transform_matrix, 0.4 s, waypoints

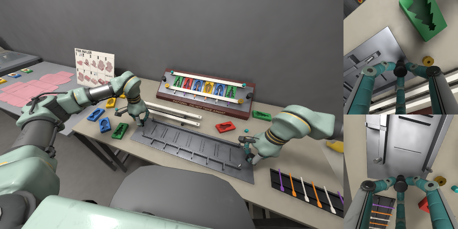R 366 -297 52, 0 0 -100, 87 -50 0, 25, tips 0 -20 146, 17 10 146, -19 10 146. L 478 247 53, 0 0 -100, 20 98 0, 25, tips 0 20 145, 18 -11 146, -18 -10 146. Base. Camera 104 12 541, 68 11 -73, 16 -99 0
right matrix: 0.501 0.866 -0.002 0.366 0.866 -0.501 0.000 -0.297 -0.001 -0.002 -1.000 0.052; gripper: 0.025; thumb: 0.000 -0.020 0.146; index: 0.017 0.010 0.146; middle: -0.019 0.010 0.146
left matrix: -0.979 0.203 -0.001 0.478 0.203 0.979 0.001 0.247 0.001 0.001 -1.000 0.053; gripper: 0.025; thumb: 0.000 0.020 0.145; index: 0.018 -0.011 0.146; middle: -0.018 -0.010 0.146
base: 0.000 0.000 0.000

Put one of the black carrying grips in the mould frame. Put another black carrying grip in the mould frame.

right matrix: 0.966 0.257 0.003 0.367 0.257 -0.966 0.000 -0.297 0.003 0.000 -1.000 0.048; gripper: 0.011; thumb: 0.000 -0.006 0.139; index: -0.001 0.000 0.136; middle: 0.000 0.000 0.135
left matrix: -0.547 0.837 -0.001 0.477 0.837 0.547 0.003 0.246 0.004 0.001 -1.000 0.049; gripper: 0.011; thumb: 0.000 0.010 0.141; index: 0.003 -0.003 0.138; middle: -0.004 -0.004 0.139
